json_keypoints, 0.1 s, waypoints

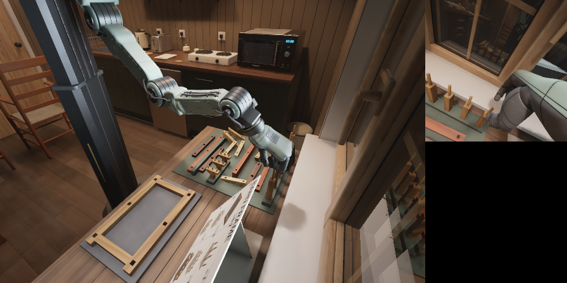R 730 -459 144, 11 15 -98, 86 -51 2, 22, tips 19 28 149, 20 85 150, 8 53 89, -13 49 79. Base. Camera 533 -960 594, -1 82 -57, 100 1 -2
{"arm": {"points": [716.6, -477.0, 262.0, 711.8, -448.7, 143.6, 748.1, -470.0, 144.5], "thumb": [19.5, 27.6, 148.7], "index": [19.6, 84.9, 150.0], "middle": [8.0, 52.7, 89.5], "ring": [-13.0, 48.5, 79.3]}, "base": [0.0, 0.0, 0.000]}

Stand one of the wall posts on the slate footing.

{"arm": {"points": [715.7, -476.2, 205.6, 715.7, -452.3, 86.9, 742.8, -467.8, 87.9], "thumb": [19.5, 34.2, 148.7], "index": [21.0, 76.9, 150.0], "middle": [7.9, 52.8, 89.5], "ring": [-13.0, 48.5, 79.4]}, "base": [-0.1, 0.0, 0.000]}
